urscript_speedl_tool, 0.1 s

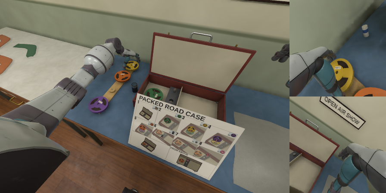R 461 238 303, 0 100 0, 39 0 92, 119, tips 21 -14 152, 30 130 154, 6 130 155. L -113 615 830, 1 100 1, -71 2 -70, 119, tips 22 24 146, 30 -140 148, 6 -140 149. Base. Head 23 52. Camera 653, 0 79 62, 100 0 0

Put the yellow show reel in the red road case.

speedl(in_tool([0.000, 0.000, 0.000, 0.00, 0.00, 0.00]), a=5) # right
rq_move(0) # right
set_thumb([0.000, 0.000, 0.000]) # right
set_index([0.000, 0.000, 0.000]) # right
set_middle([0.000, 0.000, 0.000]) # right
speedl(in_tool([0.000, 0.000, 0.000, 0.00, 0.00, 0.00]), a=5) # left
rq_move(0) # left
set_thumb([0.000, 0.000, 0.000]) # left
set_index([0.000, 0.000, 0.000]) # left
set_middle([0.000, 0.000, 0.000]) # left
set_base([0.000, 0.000, 0.00])
set_head([0.00, 0.00])
